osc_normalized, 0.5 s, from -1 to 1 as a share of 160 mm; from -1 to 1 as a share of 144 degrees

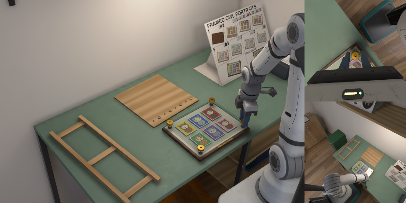R 358 -131 52, 0 0 -100, -85 52 0, 31. Base. Camera -319 810 1032, 63 -46 -63, -58 -81 0

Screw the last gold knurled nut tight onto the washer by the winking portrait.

[0.002, 0.002, -0.003, 0.000, -0.001, 0.445, 0.43, 0.000, 0.000, 0.000]
